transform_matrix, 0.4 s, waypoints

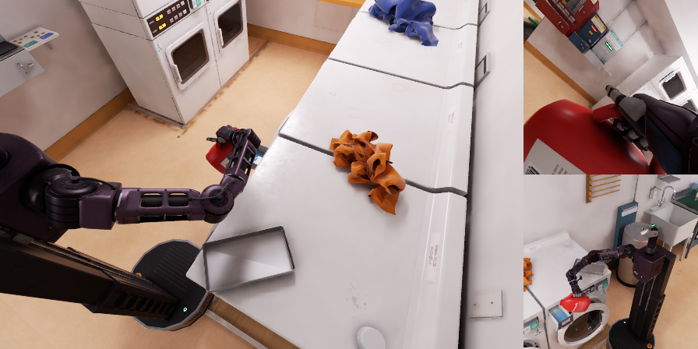R 543 -198 84, 18 35 -92, 18 91 38, 0, tips 55 80 67, 19 31 53, 4 30 46, -10 29 42, -23 29 48. Camera 65 -646 805, 48 27 -84, 47 -88 -2
matrix: -0.968 0.182 0.176 0.543 0.234 0.906 0.354 -0.198 -0.095 0.383 -0.919 0.084; gripper: 0.000; thumb: 0.055 0.080 0.067; index: 0.019 0.031 0.053; middle: 0.004 0.030 0.046; ring: -0.010 0.029 0.042; little: -0.023 0.029 0.048

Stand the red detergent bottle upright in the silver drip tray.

matrix: -0.967 0.181 0.179 0.543 0.234 0.908 0.348 -0.198 -0.100 0.378 -0.920 0.087; thumb: 0.054 0.081 0.067; index: 0.019 0.032 0.050; middle: 0.005 0.033 0.046; ring: -0.010 0.030 0.040; little: -0.024 0.031 0.047
